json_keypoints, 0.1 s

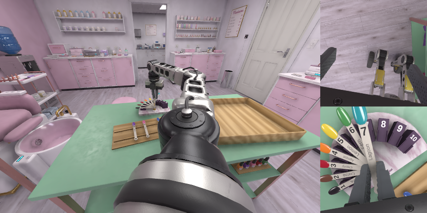R 260 -725 106, 0 -9 -100, -100 4 0, 11. L 440 260 354, 0 0 -100, 0 -100 0, 110. Base. Head -76 31. Camera 62 -87 431, 21 -83 -52, -97 -25 0
{"right": {"points": [259.7, -713.3, 225.7, 275.3, -725.1, 106.3, 244.5, -724.0, 106.2]}, "left": {"points": [439.5, 260.5, 474.2, 439.6, 195.4, 354.2, 439.6, 325.4, 354.1]}, "base": [0.0, 0.0, 0.000], "head": [-1.321, 0.543]}

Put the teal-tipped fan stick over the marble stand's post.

{"right": {"points": [259.8, -719.6, 216.6, 268.8, -732.5, 97.2, 248.9, -731.5, 97.3]}, "left": {"points": [439.7, 260.5, 474.1, 439.7, 195.5, 354.2, 439.7, 325.5, 354.1]}, "base": [-0.2, 0.0, 0.000], "head": [-1.318, 0.542]}
